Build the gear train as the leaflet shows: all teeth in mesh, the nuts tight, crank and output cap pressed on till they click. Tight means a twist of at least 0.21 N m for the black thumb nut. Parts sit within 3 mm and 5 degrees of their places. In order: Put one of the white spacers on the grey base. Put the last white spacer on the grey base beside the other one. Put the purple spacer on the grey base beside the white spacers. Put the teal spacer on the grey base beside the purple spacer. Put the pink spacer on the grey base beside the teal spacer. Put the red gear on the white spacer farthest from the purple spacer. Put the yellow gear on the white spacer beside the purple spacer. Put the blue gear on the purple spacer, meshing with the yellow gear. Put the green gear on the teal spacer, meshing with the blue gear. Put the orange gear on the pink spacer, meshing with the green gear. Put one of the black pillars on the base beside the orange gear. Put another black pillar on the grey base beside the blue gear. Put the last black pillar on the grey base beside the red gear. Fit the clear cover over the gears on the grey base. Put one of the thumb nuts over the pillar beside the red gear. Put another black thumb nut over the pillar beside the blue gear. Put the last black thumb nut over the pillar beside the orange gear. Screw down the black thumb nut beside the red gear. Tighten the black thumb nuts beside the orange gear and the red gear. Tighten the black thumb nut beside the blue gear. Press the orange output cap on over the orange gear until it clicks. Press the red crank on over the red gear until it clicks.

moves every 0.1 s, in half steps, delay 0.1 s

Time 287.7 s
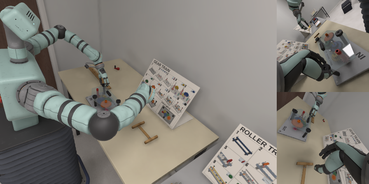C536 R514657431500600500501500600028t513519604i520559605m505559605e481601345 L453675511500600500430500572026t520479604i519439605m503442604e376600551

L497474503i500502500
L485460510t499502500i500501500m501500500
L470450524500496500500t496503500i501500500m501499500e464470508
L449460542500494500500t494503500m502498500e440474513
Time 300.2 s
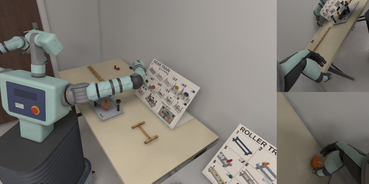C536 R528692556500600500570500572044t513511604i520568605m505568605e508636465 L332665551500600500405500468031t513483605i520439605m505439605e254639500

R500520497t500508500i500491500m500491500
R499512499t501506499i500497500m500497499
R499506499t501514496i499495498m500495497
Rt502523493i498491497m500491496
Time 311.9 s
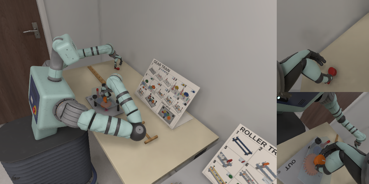C536 R464672467501600499444501583026t511521604i520559605m504559605e511665396 L471689611500600500431500428034t513484605i520439606m505438606e384654571

R497510497 L499534496t500488500i500506500m500511500
R499510499t504522493m500489496 L500520497t500495500i500506500m500506500
L499510499t500500499i500503499m500501499
Lt501492497i500506498m500504498
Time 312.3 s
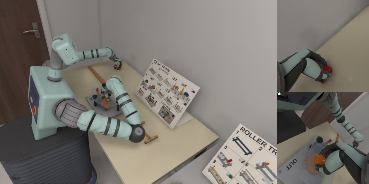C536 R464674467501600500444501583026t511521604i520560605m504560605e510667395 L471694611500600500431500428021t513478605i520446606m505445606e383656571

Lt501490497
Lt501487497i499506499m500505499
R500498497 Lt501486497i499506499m500505499
R500504497 Lm500506498
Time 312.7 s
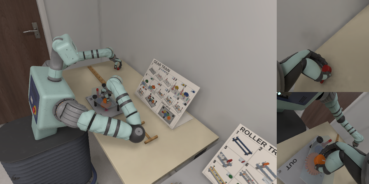C536 R464675467501600499444501583026t512521604i520560605m504559605e510667395 L471695611500600500431500428019t513478604i520447606m505446605e383656571

R499510499 Lt501485496i499508498m500507498
R499512499
R500514497 Lt501483495i498509497m500508497
Lt502482495
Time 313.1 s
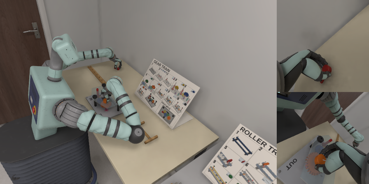C536 R464676467501600500444501583026t512521604i520560605m504559604e510668394 L471695611500600500431500428019t513478605i521447606m505446605e383656571

Lt502481494i498510497m500509497
hold
Lt502479493m499510496
Lt502478493i498511496
R499504496497500500500 Lt502477492
R499498496 Lt503476492i497512496m500511496
R500494497e498504504 Lt503475491i497512496
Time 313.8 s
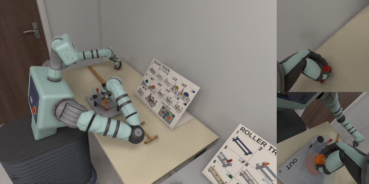C536 R464676467501600499444501583026t512521604i520560604m504559604e510667395 L471695611500600500431500428018t513478605i521448605m505446605e383657571

R500492497e498504504
R499492496
Lt503476492i498511496
Lt503477492m500510496
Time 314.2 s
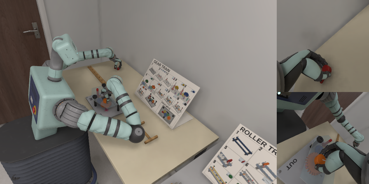C536 R464675467501600499444501583026t512521604i520560605m504560605e510667395 L471695611500600500430500428018t513478605i520448606m505446605e383656571

R500496497 Lt503478492
L499498499t503479493i498510496m500509496
R500500497 L497484497
R500502497t502516495i499491498m501491497 L498468494t502479493
R499502496t500506499i500497500m500497500 L495450483500504500500t502477492
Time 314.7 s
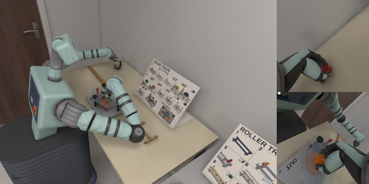C536 R464675467501600499444501583026t513521604i520560605m504560605e510668395 L471692611500600500430500428019t514478605i520448605m506446605e383655571

R499502496t500499500i500501500m500501500 L492442467500510500500t502476492i498511497m499510496
Rt500499500i500501500m499501500 L491456463500520500500i498512496
Rt500498500i500502500m500502500 L491476463500532500500t502476491
Rt500498500i500502500m500502500 L488486457500536500500t502477492
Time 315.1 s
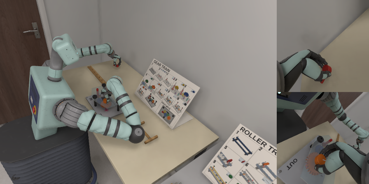C536 R464676467501600499444501583030t512519604i520562605m504562605e510668395 L469683603500600500420501440018t514477605i520447606m505446605e379652572

R500498497t500496500i500503500m500503500 L486490448499536501500
R500484497t500497500m500503500 L486488445499538501500t502479493i498512496
R500468497t501501500i500498500m501498500 L486488443500538500500
R512454492500502500500t501503500i499499500m501499500 L485486444499536499500
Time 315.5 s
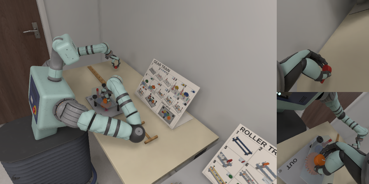C536 R464673466501600499444502583035t512516604i520565605m504564605e511665395 L466682592500600501407501464018t514477605i521447606m505446605e372651572

R525448486500508500500t501511499i499495500m501495499 L485488444497536500500
R541460480501520501500t500501500i500497500m501497500 L486488443499538501500t502480493i497511496m500510496
R553480472501530501500t500505500i500497500e493488444 L486488443499538501500
R563488468500534500500t501512497i500493499m500493499e490494437 L486488443499536501500
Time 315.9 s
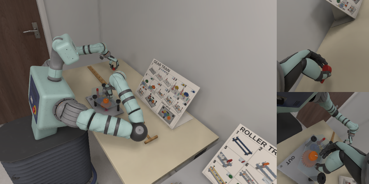C536 R471665463500600499454501589026t513522604i520561605m505560605e512658390 L464680581500600501401500488018t514477605i520447606m505446605e369650572

R567488467499534499500t500500501i500499500m500499500e487490437 L485488444500536500500t502479493
R569488466499534499500t500494501e484490437 L485488444499538499500t502478492
R569488466500536500500m500503501 L485488444497538500500
R571490466501536499500 L485490444499538501500
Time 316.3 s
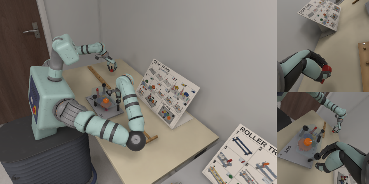C536 R489662456499600499482501598025t513521604i520559605m505559605e508655372 L461677567501600500402500520018t514477604i520447606m505446605e367650572

R571490466500534497500 L488488444499538501500
R569488466499534499500e482488462 L488488444499536501500t502477492i498512496
R569488466499536499500e483490469 L485488444500536500500m500511495
R569488466499536499500e485490471 L485488444500538500500
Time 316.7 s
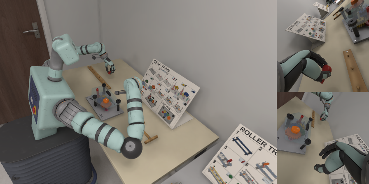C536 R503660449500600500506501600028t513519605i520559605m505560605e505652364 L458676556500600501410500543018t514477604i520447606m505446606e368651572

R569488466499534499500 L485488444499538501500
R567490467499534499500 L486490445499536501500
R564490470501532499500 L486490445499536501500
R551490476501524499500 L485488444499538499500
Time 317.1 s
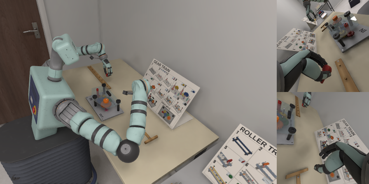C536 R520658442499600500534500594028t513519605i520559605m505560605e500648356 L455674543500600500428499569018t514477604i520447606m506446605e372651572

R535492482499518499500 L485488444499538499500
R519494488499512499500e503502503 L485488447499536501500
R509496495 L485488447499536501500
R503498497501502499500 L486488445500536500500t501478492
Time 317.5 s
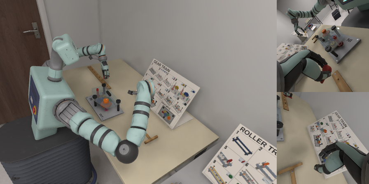C536 R526657439499600499543501590028t513519605i520559605m505560605e500648356 L452672530500600500451500587018t514477604i520447606m506446605e378652572

L486488445500536500500
L485488444499536501500
L483488445499536501500
L485488447500536500500
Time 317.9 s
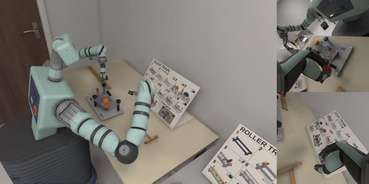C536 R526657439500600500543500590028t513519605i520559605m505560605e500648355 L450669518500600500477500597018t513477604i520447606m506446605e386652571

L486488445500536500500
L485488444499536501500
R499496499 L485488447497536500500
L485490449499536499500
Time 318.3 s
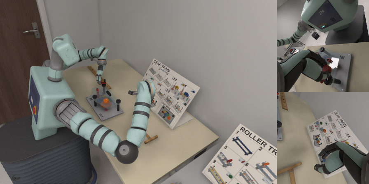C536 R526657439500600500543500590028t513519605i520559605m505560605e500648355 L447668507500600500501500600018t513477604i520447606m506446605e395651569

L486492454500532500500
L489500467500524500500
L491508478500514500500
L495512488
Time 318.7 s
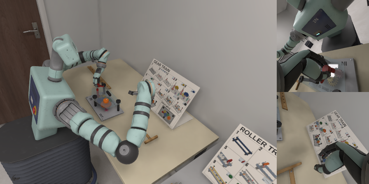C536 R527657439500600500543500590028t513519605i520559605m505560605e500648355 L445668498500600501524500597018t513477604i520447606m506446605e405651565

L497510497
L497506500497500500500
hold
L497498500500500500500
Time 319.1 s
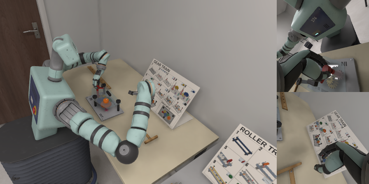C536 R526657439500600500543500590028t513519605i520559605m505560605e500648355 L445670497500600499524501597018t513477604i520447606m506446605e405653565

L497498500
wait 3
Lt503477492m499511495
L497498503
R496498501
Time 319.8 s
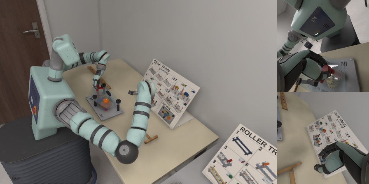C536 R526657439500600500543500590028t513519605i520559605m505560605e500648355 L445670497500600500524500597018t513477604i520447606m506446605e404653565

L496498501
hold
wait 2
R497498500 L499498501
Re501500504 L499500501e498506494
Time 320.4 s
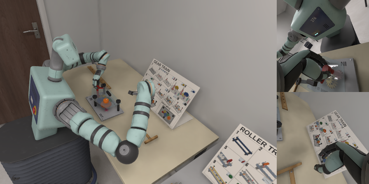C536 R526658439500600500543500590028t513519605i520559605m505560605e500648355 L445670498500600500524500597018t513477604i520447606m506446605e404653565

R497498500e498498504 Le495502491
Re497498505 Le492496491
Re497498505 Le489494491
Re494496505 Le487492488
